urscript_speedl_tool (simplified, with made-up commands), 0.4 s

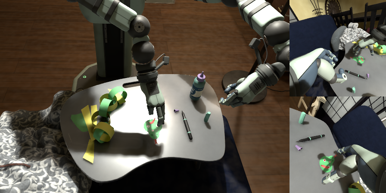R 78 653 504, 1 100 -1, 38 -1 -92, 81, tips 13 -11 103, 20 86 105, 5 90 106, -9 34 55. L 265 538 481, -50 81 29, 52 1 86, 16, tips 13 -19 91, 14 -59 91, 5 -36 63, -9 -34 56. Camera 932, 5 75 65, 100 -7 0

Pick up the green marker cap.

right: speedl(in_tool([0.026, 0.006, -0.006, -0.05, 0.24, 0.06]), a=5)
right: rq_move(43)
right: set_thumb([0.001, 0.030, 0.002])
right: set_index([0.000, -0.026, 0.001])
right: set_middle([0.000, -0.024, 0.000])
right: set_ring([0.000, 0.000, 0.000])
left: speedl(in_tool([0.000, 0.000, 0.000, 0.00, 0.00, 0.00]), a=5)
left: rq_move(204)
left: set_thumb([0.000, 0.000, 0.000])
left: set_index([0.000, 0.000, 0.000])
left: set_middle([0.000, 0.000, 0.000])
left: set_ring([0.000, 0.000, 0.000])
